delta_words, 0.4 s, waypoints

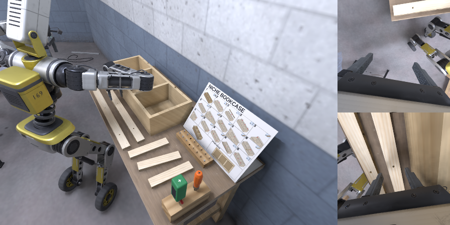R -337 732 981, 0 100 1, 85 0 52, 60. L -758 537 1184, 0 100 0, 18 0 -98, 110. Base. Camera 810, 0 66 75, 100 -1 0

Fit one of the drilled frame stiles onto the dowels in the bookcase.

R left 2 down 62 away 2 tipaway 0 L right 0 B500500500
